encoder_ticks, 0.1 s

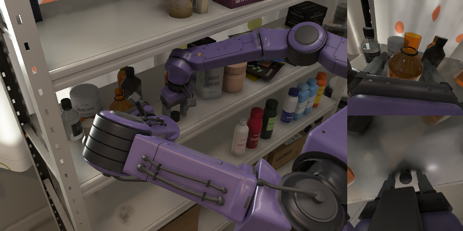R joints 99 -7 56 47 93 80 -151, 619 31 936, 13 -1 -99, -6 -100 0, 60. L joints 106 35 43 101 -25 75 109, 685 203 1013, 99 7 -14, 7 -100 0, 94. Torso joints 785. Camera -35 563 1605, 61 -49 -62, -62 -78 0
3178,1966,2690,2587,3103,2960,331,60,3257,2445,2534,3202,1764,2900,3288,94,785

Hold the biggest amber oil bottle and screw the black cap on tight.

3178,1965,2690,2586,3103,2961,331,20,3257,2445,2534,3202,1764,2900,3288,54,785
